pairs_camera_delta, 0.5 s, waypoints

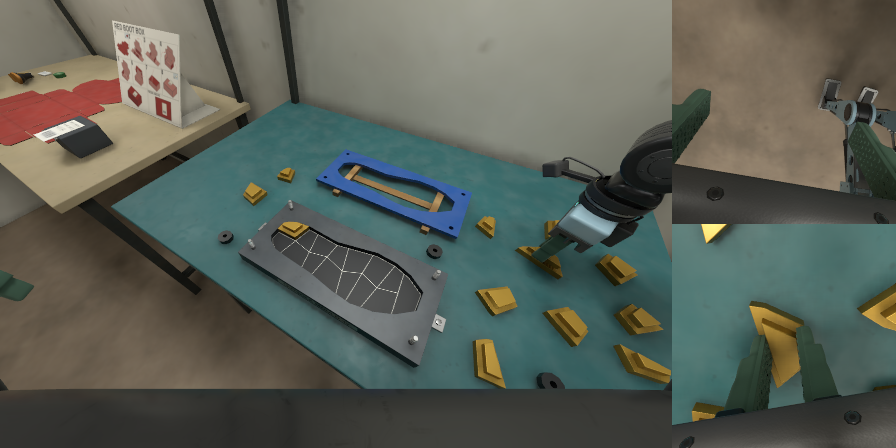R 397 50 425, 1 63 78, 80 -47 38, 21. L -452 80 273, 0 63 78, 100 0 0, 110. Base. Head 0 52. Camera 390, 0 -62 -78

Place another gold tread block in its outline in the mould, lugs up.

R: position x=-16 y=-17 z=-28 rotation rx=-0.1 ry=+2.3 rz=+3.0 grip=-12
